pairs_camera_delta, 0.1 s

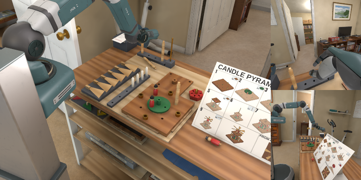R 77 -288 1401, -8 6 100, 96 -26 9, 7, tips 15 31 124, 16 62 125, 6 44 72. Base. Camera 843, -1 -78 -63

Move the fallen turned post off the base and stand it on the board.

position x=+7 y=+27 z=+18 rotation rx=-8.2 ry=-1.3 rz=-2.2 grip=+7 thumb thumb_x=+0 thumb_y=-5 thumb_z=+0 index index_x=+0 index_y=+5 index_z=+0 middle middle_x=+0 middle_y=+0 middle_z=+2 | base forward=+0 left=+0 turn_left=+0.0
